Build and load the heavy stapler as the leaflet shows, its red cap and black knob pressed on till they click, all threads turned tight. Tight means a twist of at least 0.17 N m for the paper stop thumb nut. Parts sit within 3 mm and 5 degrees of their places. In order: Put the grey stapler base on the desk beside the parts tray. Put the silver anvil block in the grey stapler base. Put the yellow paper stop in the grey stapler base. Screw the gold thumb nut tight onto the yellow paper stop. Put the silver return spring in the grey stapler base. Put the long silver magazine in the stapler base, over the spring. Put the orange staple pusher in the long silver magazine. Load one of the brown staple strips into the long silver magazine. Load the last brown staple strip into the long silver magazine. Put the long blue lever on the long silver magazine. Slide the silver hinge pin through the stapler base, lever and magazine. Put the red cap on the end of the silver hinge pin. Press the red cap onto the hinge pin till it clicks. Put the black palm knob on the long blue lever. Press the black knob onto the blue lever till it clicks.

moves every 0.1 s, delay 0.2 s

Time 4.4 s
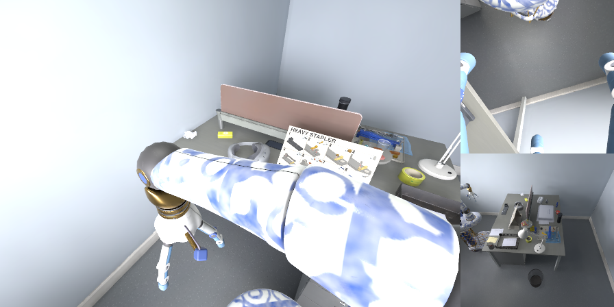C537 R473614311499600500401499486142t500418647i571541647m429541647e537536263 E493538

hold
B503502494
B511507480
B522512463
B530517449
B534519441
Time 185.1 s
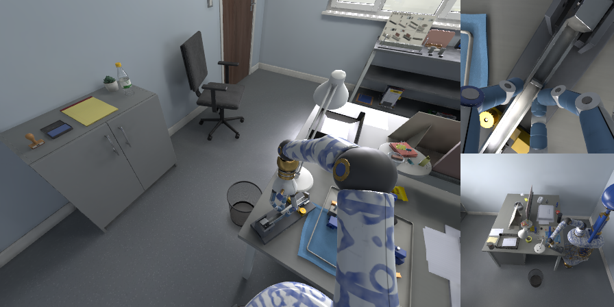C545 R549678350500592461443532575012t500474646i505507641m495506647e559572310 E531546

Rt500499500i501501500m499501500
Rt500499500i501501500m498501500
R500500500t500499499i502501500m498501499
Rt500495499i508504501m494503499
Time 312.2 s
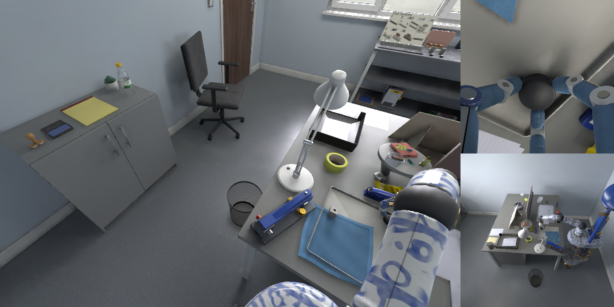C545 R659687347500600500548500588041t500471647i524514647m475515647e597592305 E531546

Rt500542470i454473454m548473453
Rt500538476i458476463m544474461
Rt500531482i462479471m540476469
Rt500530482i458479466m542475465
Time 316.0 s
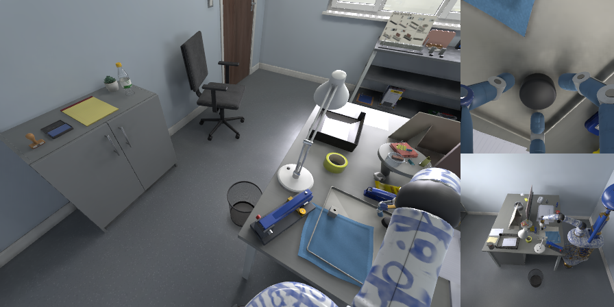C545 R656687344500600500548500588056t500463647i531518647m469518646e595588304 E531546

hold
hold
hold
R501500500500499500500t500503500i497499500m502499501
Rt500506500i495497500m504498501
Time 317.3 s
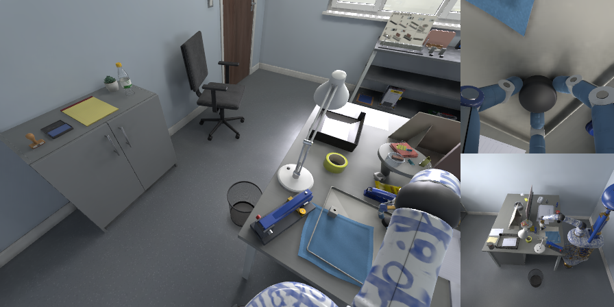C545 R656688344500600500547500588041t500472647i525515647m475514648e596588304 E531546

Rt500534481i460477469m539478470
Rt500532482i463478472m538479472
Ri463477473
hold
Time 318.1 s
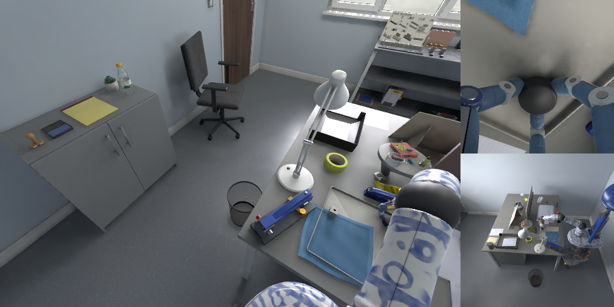C545 R656688344500600500547500588036t500475646i522514646m477513646e596588304 E531546

R500473500
R500481500
hold
hold
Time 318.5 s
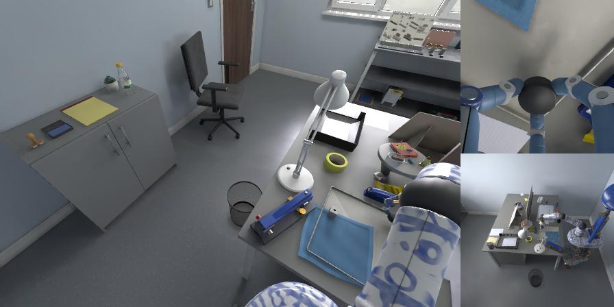C545 R656677345500600500547500588036t500475646i522514646m477513646e594583303 E531546

hold
R500487500
R499473500
R497463500500499500500e491484496
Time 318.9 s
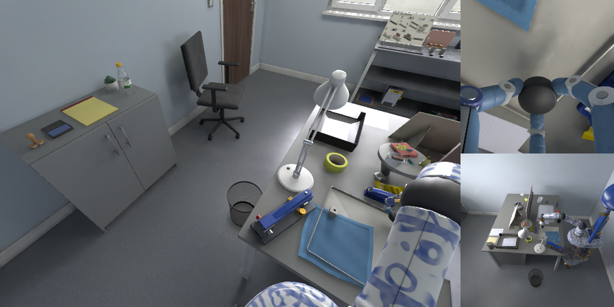C545 R656676344500600500547500588036t500475646i522513646m477513646e594583302 E531546

R492460501500495500500
R478465505500484500500t500533481i462476470m540477469
R465472507499474501500t500535479i460475467m542476466
R457482509499469501500t500537477i458474464m543475463
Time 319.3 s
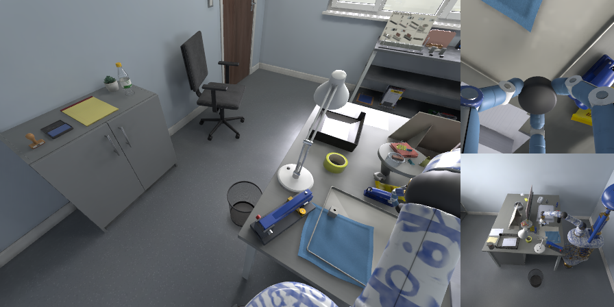C545 R654660345500600500542499591036t500475646i522513646m477513646e590575300 E531546

R455491510499467501500t500540473i455472458m546474456
R454495510499467501500t500541471i454472455m547473453
R454495510499467501500
R454496509500467501500m547473454
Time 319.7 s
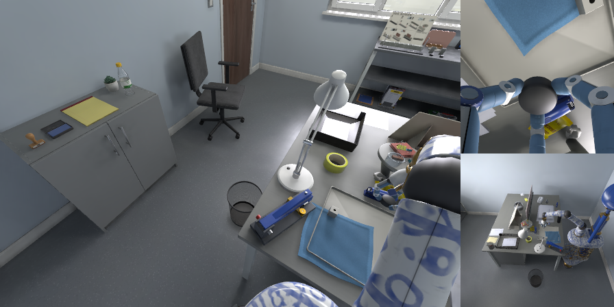C545 R635654349500600500496500600036t500475645i522513645m477514646e580564297 E531546

R454496510500467501500
R455496510499467501500
R455496510499467501500e481490496
R454496509499467501500
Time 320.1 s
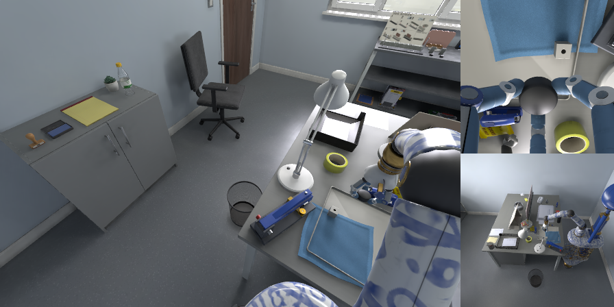C545 R615652352500600500448500586036t500476645i523513645m478514646e572556293 E531546

R454496509499467501500
R455496510500467501500
R456496510500468501500
R459496509499470501500
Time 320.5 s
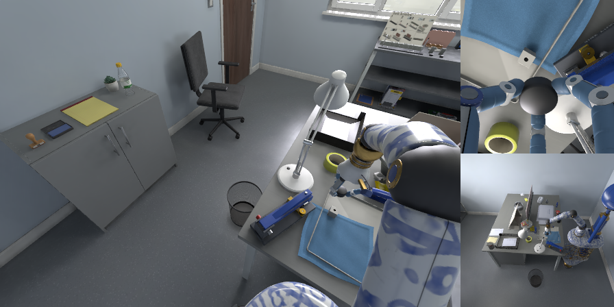C545 R595650356500600499413501549036t500476645i523513645m478514646e564552291 E531546

R463496508499473501500
R469497507500478501500
R476498505500483501500
R487499503500490501500
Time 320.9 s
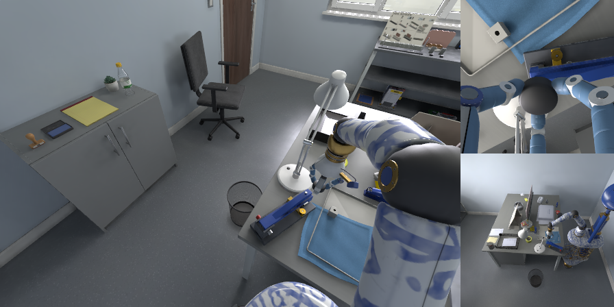C545 R577649359500600499400500508036t500476645i523513645m478514646e559550289 E531546

R495499501
hold
hold
R500510502
R500519503500501499500t500540473m546471454
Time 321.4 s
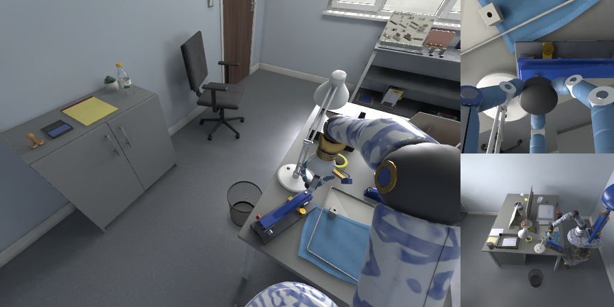C545 R572648360500600499400500495036t500476645i523513645m478514646e558550289 E531546

R500522503
R499519501
R500515500
R500511500
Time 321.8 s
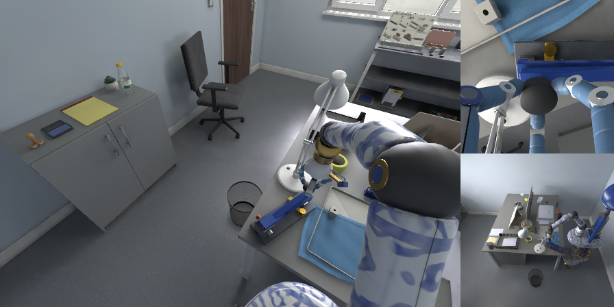C545 R572655361500600498400500496036t500475645i522514645m477514646e558552292 E531546

R500507500500500499500
R500504500
R500503500
R501502500
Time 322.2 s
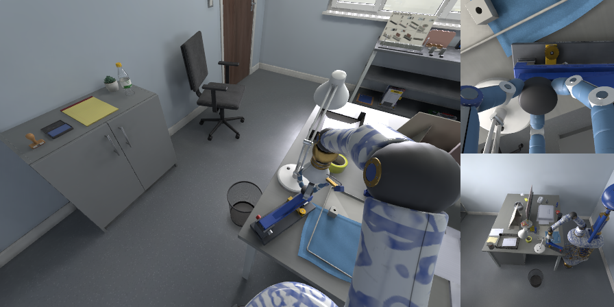C545 R572660362501600498400501496036t500475645i522514645m477514646e558554295 E531546

R500501500
hold
hold
hold
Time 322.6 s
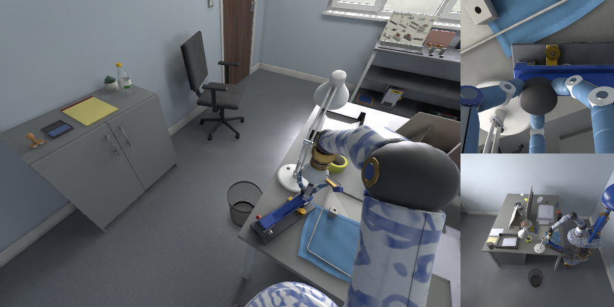C545 R572661362501600498400501496036t500475645i522514645m477514646e559554295 E531546

R500503499
R500507499
R500508500
R501508500
R501510499500500500500
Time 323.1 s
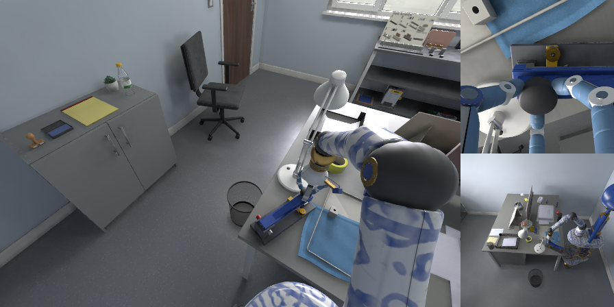C545 R572663362501600499400501496036t500475645i522514645m477513645e559555296 E531546

R500512500
R500515500t500541472m547473456
R500518500
R500518500
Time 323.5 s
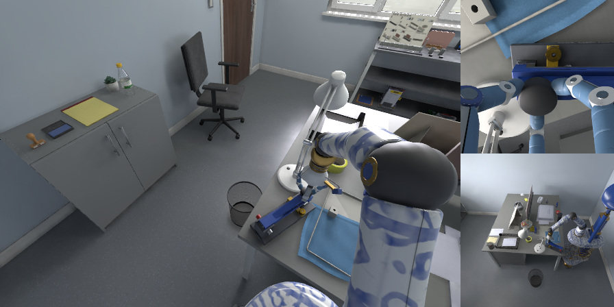C545 R572664362501600499400501496035t500475645i522513644m477513645e559555297 E531546

R500517500
R500511500i454473458
R500504500
R500497500
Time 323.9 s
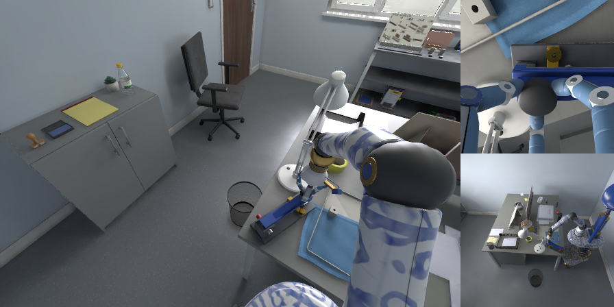C545 R572664362501600500400501496035t500475645i522513644m477513645e559556297 E531546

R500492499
R500492499i454472456m547473455
hold
hold
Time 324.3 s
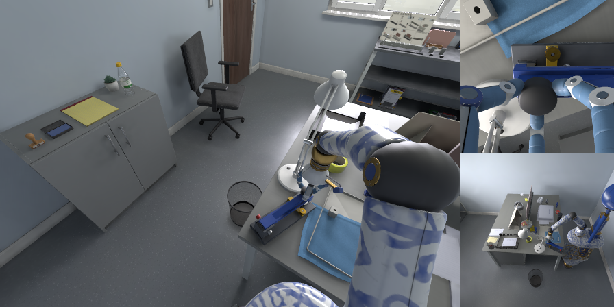C545 R572661361501600499400501496035t500475645i521514645m476513646e559555295 E531546

hold
R500503500
R500506500
R500507500e497503504
R500507500
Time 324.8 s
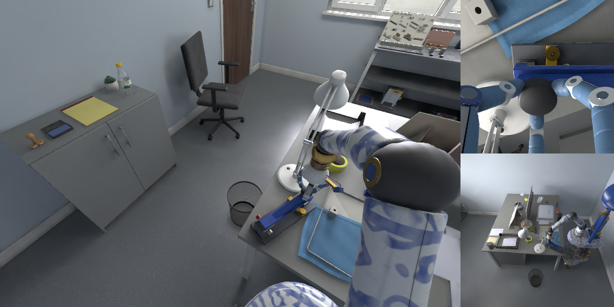C545 R572662361501600499400501496035t500475645i521514645m476513645e559554295 E531546

R500508500
R501510499
R500513499
R500516499
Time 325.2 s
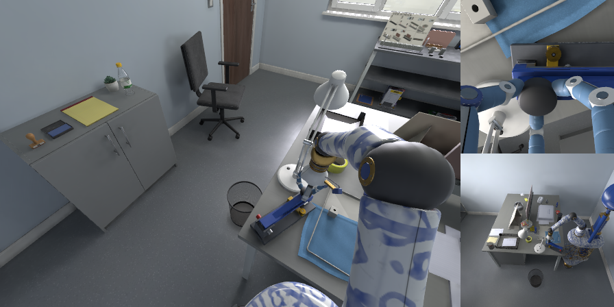C545 R572663362501600499400501496035t500475645i521514644m476513645e558555296 E531546

R500518499
R500521500
hold
Ri455472459
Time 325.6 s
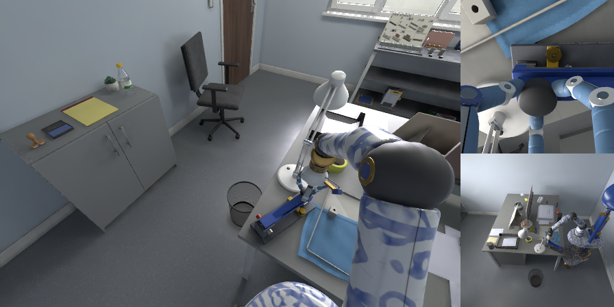C545 R572664363501600500400501496035t500475645i521514644m476513645e559556297 E531546

hold
hold
R500516499
R500510499
R500505499
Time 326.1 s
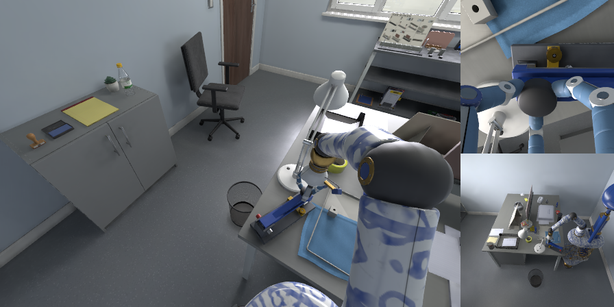C545 R572664363502600500400502496035t500475644i520514643m476512645e559556297 E531546

R500500499
R500496499i456471457
R500492499
R500493500
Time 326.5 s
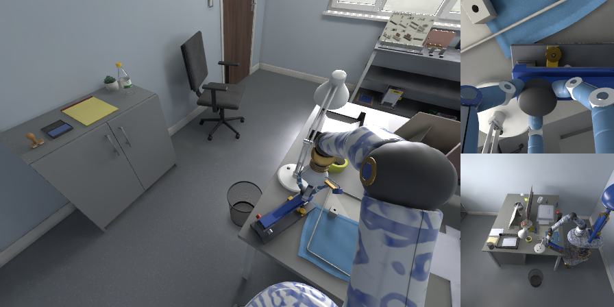C545 R572663362501600499400501496035t500475644i520515644m475512645e558555296 E531546

hold
hold
hold
R500497500
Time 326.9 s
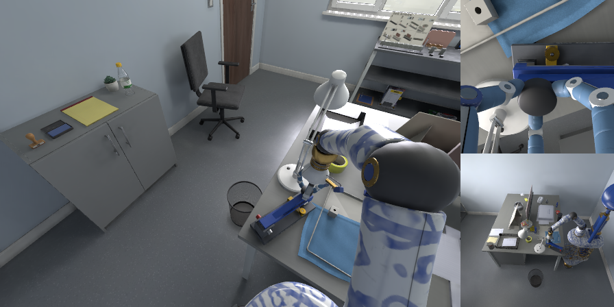C545 R572661361501600499400501496035t500475644i520515644m475512645e558554295 E531546

R500494500
R500492500
R500493500
R500496500
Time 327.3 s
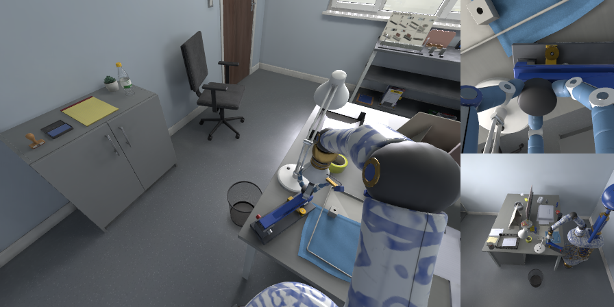C545 R572659361501600499400501496035t500475644i520515644m475512645e558554294 E531546

hold
R500502500
R500505500
R500506500
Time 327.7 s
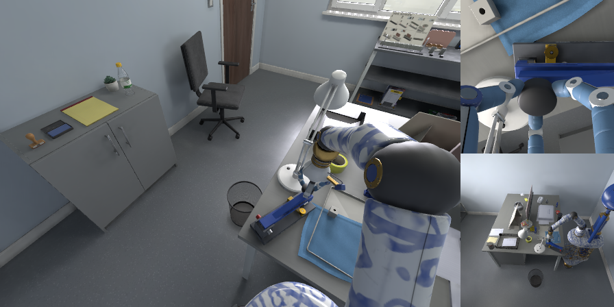C545 R572658361501600499400501496035t500475644i520515644m475512645e558553294 E531546

R501505500
R501504499
R500503499
R500503500
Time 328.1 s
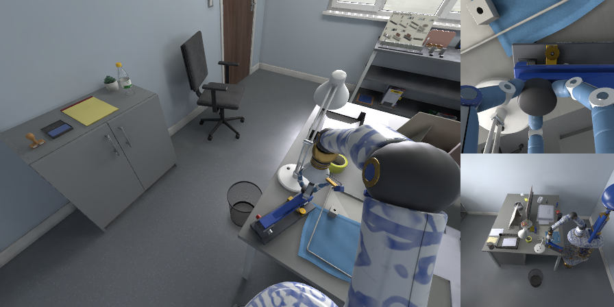C545 R572660361501600499400501496035t500475644i520515644m475512645e558554294 E531546

R500503500
R500502500
hold
hold
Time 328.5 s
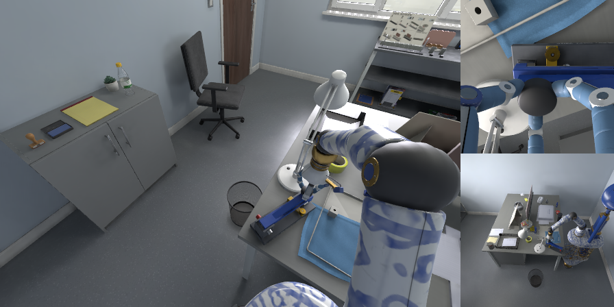C545 R572661361501600499400501496035t500475644i520515644m475512645e558554295 E531546

R500502500
R500505500
R500506500
R500506500
R500507499
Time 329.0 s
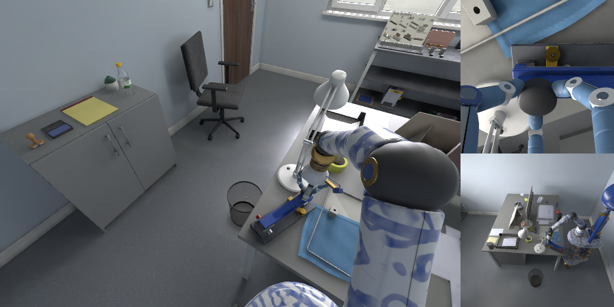C545 R572663361501600499400501496035t500475644i520515644m475512645e559555296 E531546

R500510499
R500512499
R500514499
R500516500
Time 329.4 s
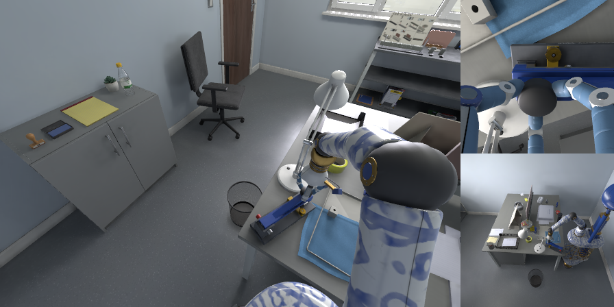C545 R572664362501600500400501496035t500475644i520515644m475512645e559555296 E531546

R500518500
hold
hold
hold
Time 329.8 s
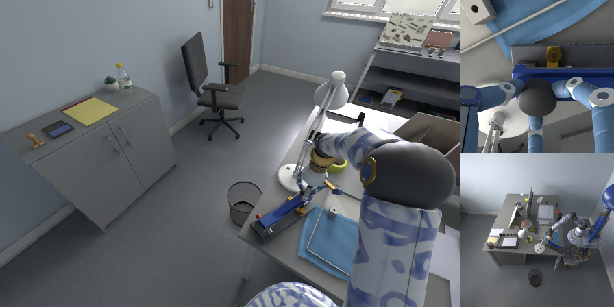C545 R572664363502600500400502496035t500475644i520515643m475512645e559555297 E531546

R500513500
R500509500
R500505500
R500502499
R500499499
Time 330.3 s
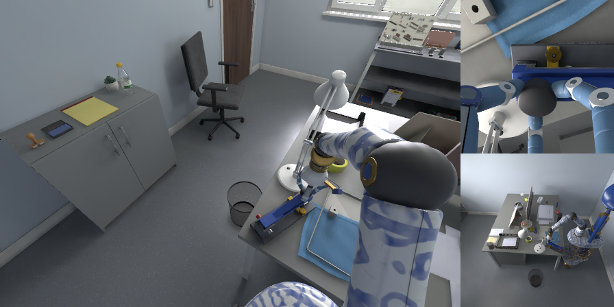C545 R572664362501600500400501496035t500475644i520515643m475512645e559555296 E531546

R500497499
R500496500
R500495500
hold
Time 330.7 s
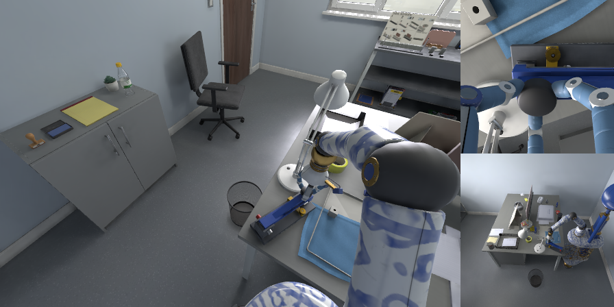C545 R572662361501600499400501496035t500475644i520515644m475512645e559555295 E531546

hold
hold
R500501500
R500502500
R500502500
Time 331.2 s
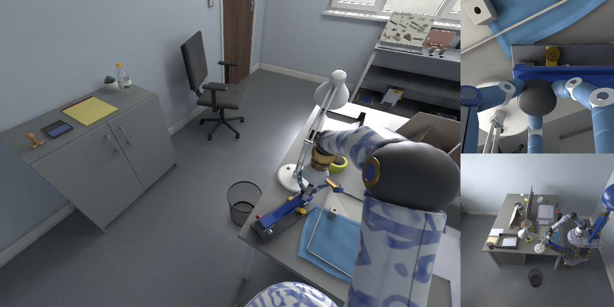C545 R572662361501600499400501496035t500475644i520515644m475512645e559554295 E531546

hold
hold
Rt500533481i463476471m541479469
Rt500512495i485490493m517491493
Rt500499500i500500501m500500501
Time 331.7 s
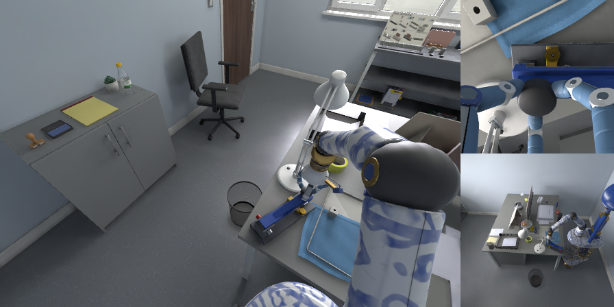C545 R572662361501600499400501496036t500475644i520515644m475512646e559555295 E531546

Rt500498500i501500500
Rt500498500i501500500m500500499
Rt500499500i501500499m500500499
Rt500497500i502501499m498501499
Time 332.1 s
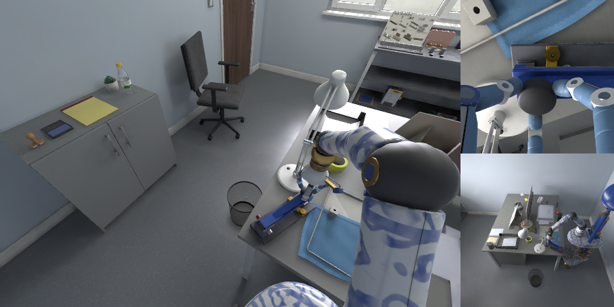C545 R572662361501600499400501496041t500473645i522516645m472513647e559555295 E531546

Rt500497500i502501499
hold
Ri503501501m498502500
Rt500498501i504500502
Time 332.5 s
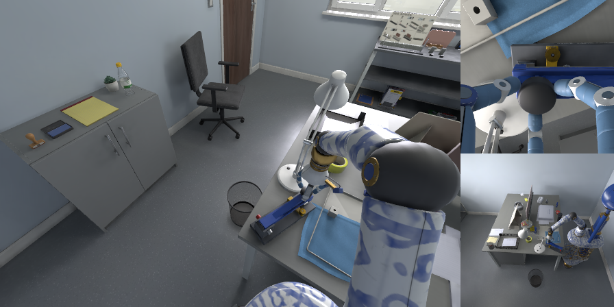C545 R572662361501600499400501496046t500469645i524517644m471514646e559555295 E531546

Rt500497501i505500502m499503500
hold
Rt500498501i503500501
hold
R500499500
R500493501t500499500
R500487502t500503500i498498500m502500501
R500485502t500505500i496497500m504499501
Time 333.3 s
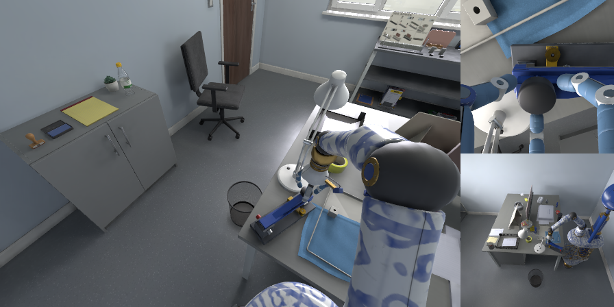C545 R572662361501600499400501496053t500466647i530517647m469517646e559555295 E531546

R500487501i495497500m504498500
R500492500t500504500m505497500
Rt500504499i495497498m505497498
Rt500512496i485492494m515491494
